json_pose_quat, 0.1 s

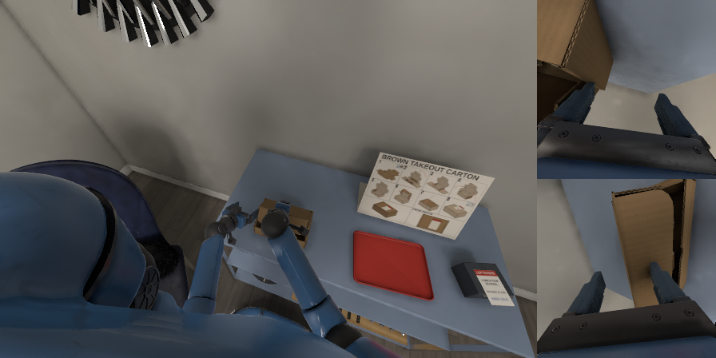R 491 106 984, 63 3 -77, -77 -3 -63, 71. L 506 277 886, 83 -12 -55, 7 99 -11, 94. Base. Head 20 52. Camera 98 25 1701, 58 21 -79, 34 -94 0
{"right": {"position": [0.491, 0.106, 0.984], "rotation": [0.245, -0.679, 0.652, -0.232], "gripper": 0.071}, "left": {"position": [0.506, 0.277, 0.886], "rotation": [0.472, 0.004, 0.879, -0.065], "gripper": 0.094}, "base": [0.000, 0.000, 0.000], "head": [0.352, 0.908]}

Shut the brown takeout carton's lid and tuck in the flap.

{"right": {"position": [0.500, 0.107, 0.964], "rotation": [0.224, -0.686, 0.659, -0.213], "gripper": 0.054}, "left": {"position": [0.505, 0.277, 0.876], "rotation": [0.463, 0.013, 0.885, -0.053]}, "head": [0.353, 0.908]}
